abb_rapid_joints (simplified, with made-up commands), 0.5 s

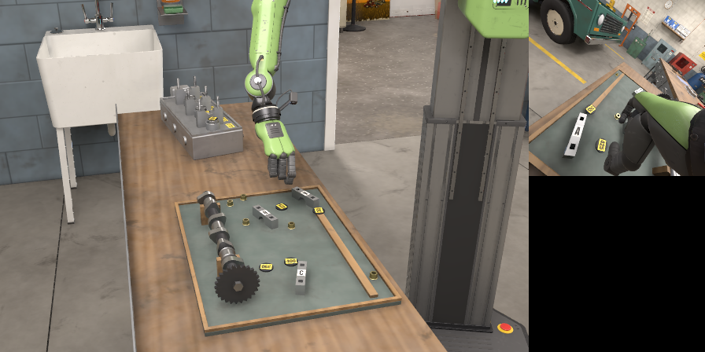R joints -56 90 88 18 68, 332 -491 939, 0 0 -100, 90 44 0, 23, tips 17 20 106, 17 74 107, 7 44 74, -10 40 66. Torso joints 849. Base. Camera 1609 -347 1562, -89 -13 -43, -14 99 -1
MoveAbsJ [-56.0,90.1,87.6,18.0,68.5], v10, fine, tool0;
g_MoveTo 23.4;
Set_thumb [16.8,20.3,106.4];
Set_index [16.9,73.7,107.5];
Set_middle [6.6,43.7,74.4];
Set_ring [-9.8,40.1,65.8];
Set_torso [849.3];
Set_base [0.0,0.0,0.0];

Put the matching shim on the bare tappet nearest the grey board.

MoveAbsJ [-56.0,90.8,86.8,19.4,69.3], v100, fine, tool0;
g_MoveTo 23.2;
Set_thumb [16.7,20.2,106.3];
Set_index [16.9,73.7,107.4];
Set_middle [6.6,43.7,74.6];
Set_ring [-9.8,40.4,65.2];
Set_torso [798.7];
Set_base [0.1,0.0,0.0];
